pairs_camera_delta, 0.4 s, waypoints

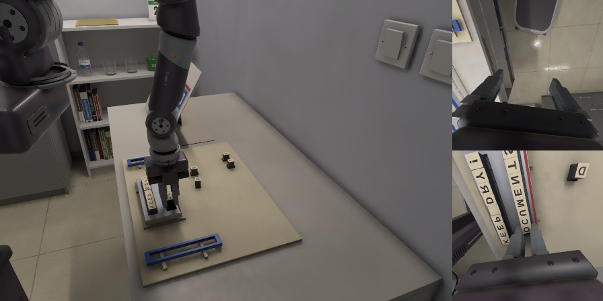R -142 123 786, -2 86 51, 94 -16 31, 17. L -561 -149 917, -2 86 51, -100 3 -8, 94. Base. Camera 1381, 2 -86 -51

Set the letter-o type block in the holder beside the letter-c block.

R: position x=+0 y=+0 z=+0 grip=+15 | L: position x=+0 y=+0 z=+0 rotation rx=+0.0 ry=+0.0 rz=-0.1 | base forward=+0 left=+0 turn_left=+0.0
